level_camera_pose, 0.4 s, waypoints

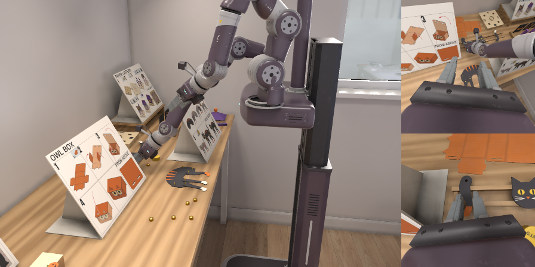R -294 645 1438, -72 70 1, 1 1 100, 25. L -85 346 1279, -59 67 45, 61 0 79, 50. Base. Camera 1478, 0 33 94, 100 0 0
R426661609428570501501501600025 L479586570441567545561500579050 B500500500

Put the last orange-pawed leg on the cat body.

R426662609428570500501501600025 B499500500
